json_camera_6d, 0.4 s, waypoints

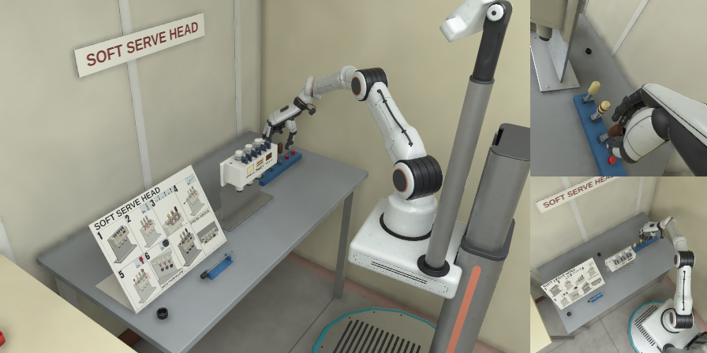R 65 -133 2110, -1 85 53, -100 -1 -1, 40, tips 21 36 177, 34 97 178, 9 97 178, -14 57 94, -30 55 85. Base. Camera 1128, 1 -85 -53
{"arm": {"position": [0.065, -0.133, 2.110], "rotation": [0.005, 0.533, -0.846, -1.000, -0.007, -0.010], "gripper": 0.040, "thumb": [0.021, 0.036, 0.177], "index": [0.034, 0.097, 0.178], "middle": [0.009, 0.097, 0.178], "ring": [-0.014, 0.057, 0.094], "little": [-0.030, 0.055, 0.085]}, "base": [0.000, 0.000, 0.000]}

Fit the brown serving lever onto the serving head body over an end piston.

{"arm": {"position": [0.065, -0.122, 2.118], "rotation": [0.004, 0.536, -0.844, -1.000, -0.008, -0.011], "gripper": 0.040, "thumb": [0.021, 0.036, 0.177], "index": [0.033, 0.097, 0.178], "middle": [0.009, 0.097, 0.178], "ring": [-0.014, 0.058, 0.093], "little": [-0.030, 0.055, 0.084]}, "base": [0.000, 0.000, 0.000]}
